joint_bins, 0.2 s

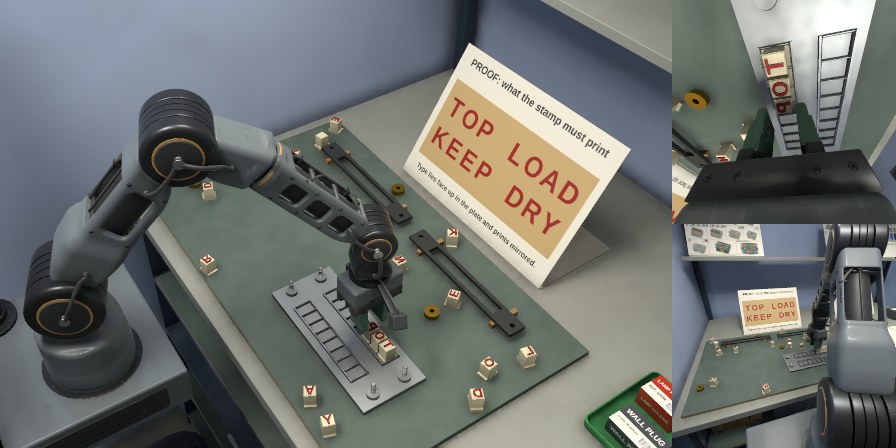R joints 22 32 104 0 44 67, 481 -172 70, 0 -1 -100, -100 -2 0, 30. Torso joints 504. Base. Camera -12 -851 1070, 39 62 -69, 84 -54 0

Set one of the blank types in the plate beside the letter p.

116 129 121 128 134 104 81 128 128 128 128
